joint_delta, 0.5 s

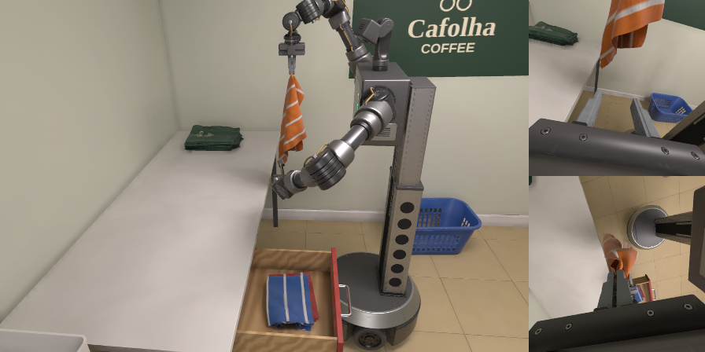R joints 152 5 -113 94 -69 61 88, 419 -53 1382, 0 0 -100, -100 0 0, 3. L joints 65 60 -108 108 -4 33 -132, 418 175 974, 1 -96 -27, -100 0 -1, 48. Torso joints 825. Base. Camera 265 1600 1723, 16 -87 -46, -99 -16 -4

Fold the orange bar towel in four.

R500500500500500500500497 L412445507501619422495500 B500500500
